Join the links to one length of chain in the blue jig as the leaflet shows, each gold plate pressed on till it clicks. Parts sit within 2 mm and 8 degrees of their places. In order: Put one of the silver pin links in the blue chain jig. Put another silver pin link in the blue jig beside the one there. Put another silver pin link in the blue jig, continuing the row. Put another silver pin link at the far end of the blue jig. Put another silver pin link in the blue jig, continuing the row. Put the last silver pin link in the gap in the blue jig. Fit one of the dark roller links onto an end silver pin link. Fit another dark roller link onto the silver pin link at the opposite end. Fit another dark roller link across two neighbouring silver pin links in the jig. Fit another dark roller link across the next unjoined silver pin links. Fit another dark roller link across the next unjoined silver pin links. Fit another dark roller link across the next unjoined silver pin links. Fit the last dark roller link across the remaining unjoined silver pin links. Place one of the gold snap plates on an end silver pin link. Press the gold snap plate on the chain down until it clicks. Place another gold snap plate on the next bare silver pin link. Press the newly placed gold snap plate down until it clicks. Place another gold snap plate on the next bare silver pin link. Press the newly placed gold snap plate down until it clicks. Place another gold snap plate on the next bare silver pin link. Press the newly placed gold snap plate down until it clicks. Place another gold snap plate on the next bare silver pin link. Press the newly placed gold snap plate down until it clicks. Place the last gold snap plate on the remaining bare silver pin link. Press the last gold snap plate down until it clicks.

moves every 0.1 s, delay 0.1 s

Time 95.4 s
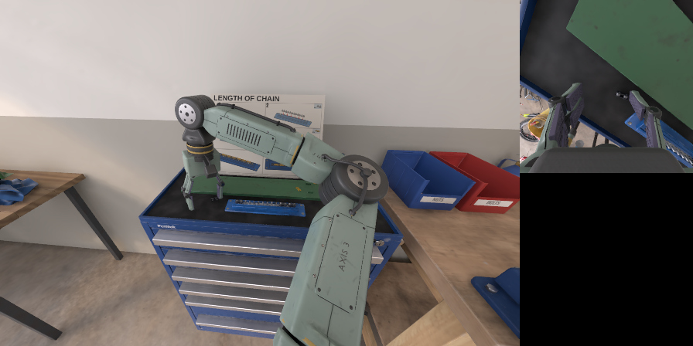C532 R462581349492600495584509553076e546547318 E501532

R501490501500492500460
R502491502501483499460
R503494502501476499460e495503504
R504496502502472499460e495504505
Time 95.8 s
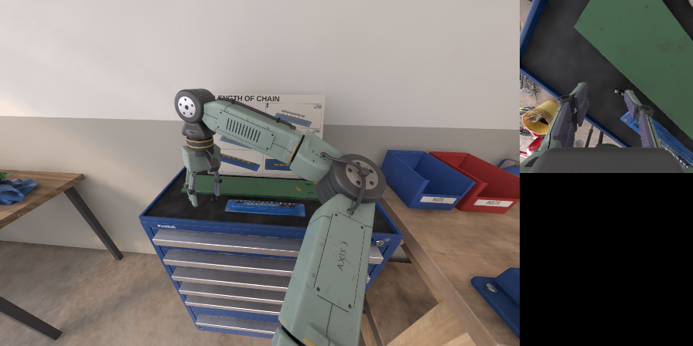C532 R463577350493600495577509563056e545547319 E501532

R505498503502470498467e496504504
R504500503502470498500e498494499
R504500502502470499500e499494498
R504500502502470499500e501499499
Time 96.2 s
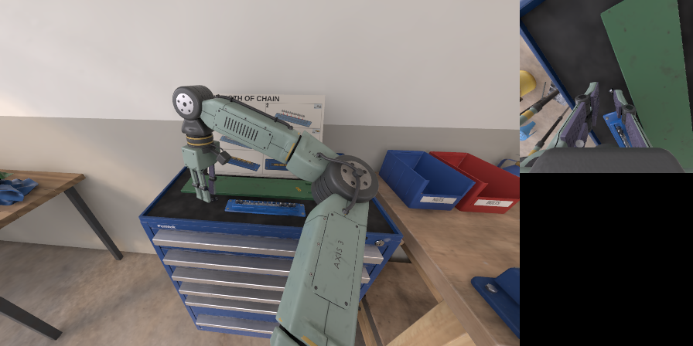C532 R465576351498600495543505590021e544547319 E501532

R504501503502470500500e503496496
R504502503502471500500e503497497
R504501502502473500500e503503500
R503502502502478500500e502507502
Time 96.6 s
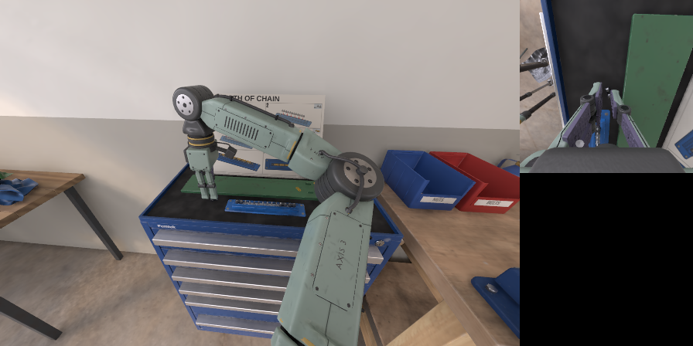C532 R467576352500600498500502600015e545546319 E501532

R502503502501484500500
R502503501501490500500
R501502500501495500500e502498498
R500501500500498500500
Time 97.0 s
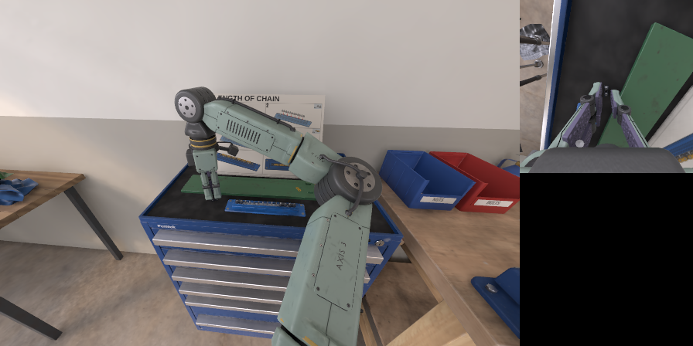C532 R468577352500600500475500597015e545549319 E501532

Re501495497
R500501500
hold
hold
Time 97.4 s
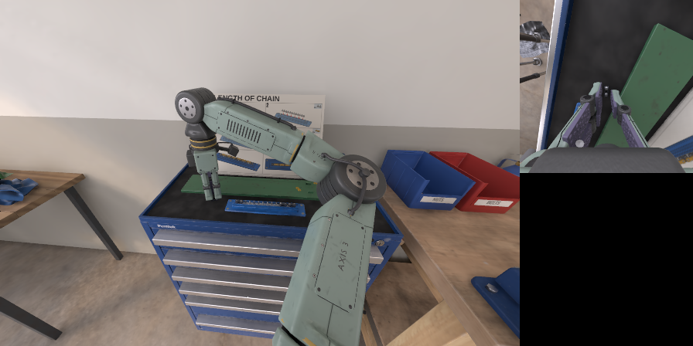C532 R468578352500600500473500596015e546547318 E501532

R500503500500501500500
R500506500500502500500
R500506500500502500500
R500504500
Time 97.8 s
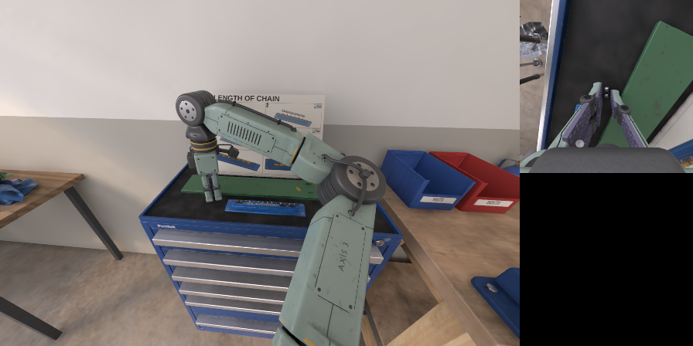C532 R468579352500600500475500597015e546547318 E501532

R500503500
R500503500
hold
hold
